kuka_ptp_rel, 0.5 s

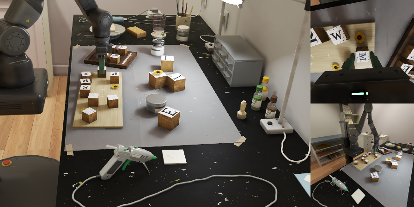R joints -29 37 113 0 30 32, 403 119 45, 0 0 -100, 5 100 0, 46. Torso joints 416. Base. Camera 371 -1443 764, 15 86 -49, 99 -15 5

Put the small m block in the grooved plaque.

PTP_REL {A1 -0.03, A2 0.44, A3 0.04, A4 -0.02, A5 -0.39, A6 0.55}
GRIP(31.1)
